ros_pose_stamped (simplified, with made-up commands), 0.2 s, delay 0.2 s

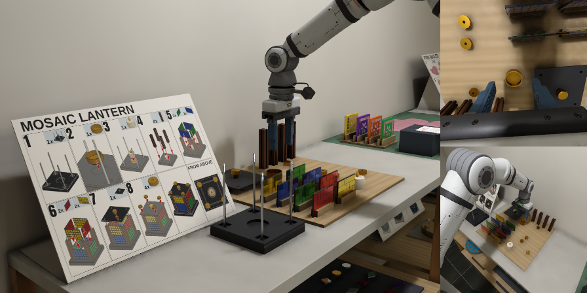R 702 -37 107, 0 -1 -100, 14 99 -1, 60. Camera 120 1107 423, 55 -80 -24, -83 -56 -2
pose: {position: {x: 0.7017, y: -0.0374, z: 0.1075}, orientation: {x: 0.071, y: 0.997, z: -0.003, w: 0.002}}
gripper: {position: 0.0603}

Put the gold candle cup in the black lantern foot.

pose: {position: {x: 0.7234, y: -0.0436, z: 0.0693}, orientation: {x: 0.071, y: 0.997, z: -0.002, w: 0.004}}
